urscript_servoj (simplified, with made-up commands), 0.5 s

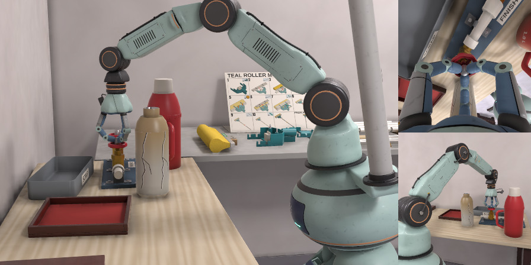R joints 19 35 73 4 62 153, 547 -192 902, 0 0 -100, -99 -11 0, 12, tips 0 -15 132, 12 6 132, -12 7 132. Torso joints 201. Base. Camera 373 1413 1227, -5 -98 -18, -100 5 0
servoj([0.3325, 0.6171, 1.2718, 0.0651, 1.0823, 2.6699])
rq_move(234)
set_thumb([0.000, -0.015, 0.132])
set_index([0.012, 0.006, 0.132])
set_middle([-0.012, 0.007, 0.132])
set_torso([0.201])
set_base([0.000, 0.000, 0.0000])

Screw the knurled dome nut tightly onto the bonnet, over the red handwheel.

servoj([0.3321, 0.6182, 1.2718, 0.0648, 1.0792, 2.6872])
rq_move(217)
set_thumb([0.000, -0.020, 0.132])
set_index([0.017, 0.009, 0.132])
set_middle([-0.017, 0.010, 0.133])
